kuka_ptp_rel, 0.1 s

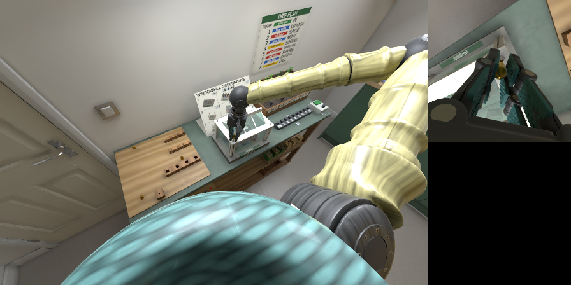R joints 129 68 37 134 -92 -69 101, 516 -331 1077, 0 0 -100, 66 75 0, 13. Torso joints 826. Base. Head -25 53. Camera 118 -33 1666, 54 -25 -80, -42 -91 0

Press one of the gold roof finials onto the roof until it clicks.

PTP_REL {A1 -0.46, A2 -0.31, A3 -0.16, A4 -0.06, A5 -0.41, A6 0.51, A7 0.31}
GRIP(0.0)
